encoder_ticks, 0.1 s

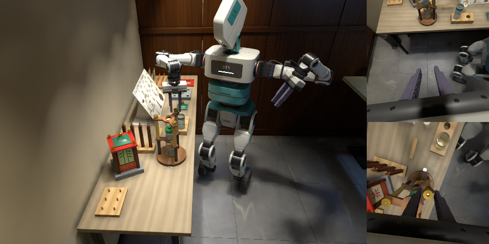R joints 106 26 -90 71 -78 101 -166, 541 -158 300, 0 0 -100, -53 85 0, 36. L joints 111 91 -75 112 -59 97 -28, 361 350 368, 25 -43 -87, -86 -50 0, 36. Torso joints 340. Base. Camera 1631 458 1060, -73 -38 -56, -45 89 -3
3258,2343,1025,2861,1159,3203,165,36,3309,3079,1195,3323,1378,3153,1725,36,340,0,0,2048

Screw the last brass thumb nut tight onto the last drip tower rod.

3258,2343,1025,2861,1159,3203,166,19,3309,3079,1195,3323,1378,3153,1725,36,340,0,0,2048
